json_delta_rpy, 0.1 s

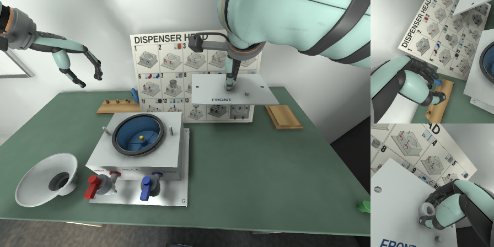R 595 -50 186, 3 -1 -100, 98 -21 3, 24, tips 12 19 105, 20 56 106, 5 57 106. L 531 309 222, 0 0 -100, -91 42 0, 28, tips 12 -19 105, 20 -59 105, 6 -60 106. Base. Camera 264 9 388, 64 14 -75, 15 -99 -6

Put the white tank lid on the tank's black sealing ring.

{"right": {"position": {"x": -0.2, "y": 0.8, "z": 0.2}, "rotation": {"roll": -0.1, "pitch": -0.1, "yaw": 0.0}, "grip": 0.12}, "left": {"position": {"x": -0.2, "y": 0.8, "z": -0.2}}, "base": {"forward": -11.8, "left": 19.8, "turn_left": 0.0}}
